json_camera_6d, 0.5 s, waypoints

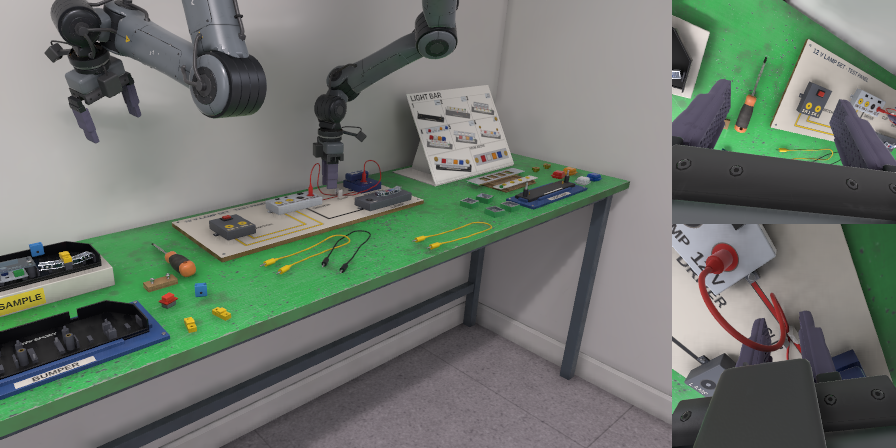R -18 -118 1552, -2 93 37, -32 -36 88, 30. L -441 -201 1085, 1 70 71, 57 -59 57, 94. Base. Camera 1320, 2 -93 -37
{"right": {"position": [-0.018, -0.118, 1.552], "rotation": [-0.946, 0.105, -0.307, -0.324, -0.356, 0.876], "gripper": 0.030}, "left": {"position": [-0.441, -0.201, 1.085], "rotation": [-0.820, -0.402, 0.407, 0.572, -0.590, 0.570], "gripper": 0.094}, "base": [0.000, 0.000, 0.000]}

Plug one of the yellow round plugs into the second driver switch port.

{"right": {"position": [-0.017, -0.205, 1.517], "rotation": [-0.945, 0.106, -0.309, -0.327, -0.354, 0.876], "gripper": 0.030}, "left": {"position": [-0.441, -0.201, 1.085], "rotation": [-0.820, -0.402, 0.407, 0.572, -0.590, 0.570], "gripper": 0.094}, "base": [0.000, 0.000, 0.000]}
